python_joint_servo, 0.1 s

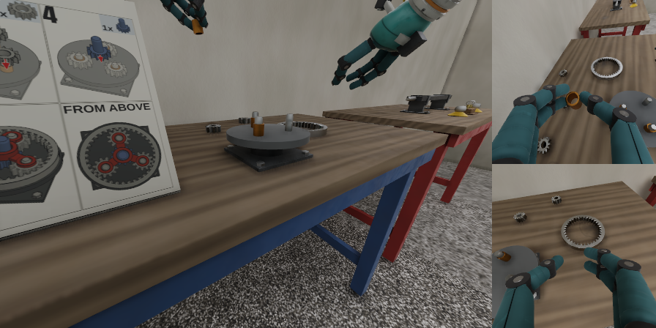R joints 46 76 -4 117 60 -69 123, 588 -335 162, 76 13 -64, 17 -99 0, 30, tips 0 -25 146, 12 23 146, -12 23 147. L joints 116 55 -72 88 -99 44 -82, 679 -7 282, 63 -57 -53, -76 -59 -27, 15, tips 0 17 145, 12 -15 145, -12 -17 147. Torso joints 421. Base. Camera 192 -18 140, 90 -18 -39, -20 -98 0
right.servo_j([0.798, 1.331, -0.073, 2.046, 1.050, -1.211, 2.149])
right.gripper.move(0.030)
right.move_thumb(0.000, -0.025, 0.146)
right.move_index(0.012, 0.023, 0.146)
right.move_middle(-0.012, 0.023, 0.147)
left.servo_j([2.030, 0.965, -1.249, 1.533, -1.733, 0.763, -1.438])
left.gripper.move(0.015)
left.move_thumb(0.000, 0.017, 0.145)
left.move_index(0.012, -0.015, 0.145)
left.move_middle(-0.012, -0.017, 0.147)
torso.move(0.421)
base.move(0.000, 0.000, 0.000)

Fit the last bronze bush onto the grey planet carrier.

right.servo_j([0.796, 1.331, -0.072, 2.046, 1.050, -1.210, 2.148])
right.move_thumb(0.000, -0.025, 0.145)
right.move_index(0.012, 0.022, 0.146)
right.move_middle(-0.012, 0.022, 0.147)
left.servo_j([2.051, 0.880, -1.286, 1.597, -1.904, 0.804, -1.202])
left.gripper.move(0.001)
left.move_thumb(0.000, 0.014, 0.144)
left.move_index(0.012, -0.014, 0.145)
left.move_middle(-0.012, -0.013, 0.145)
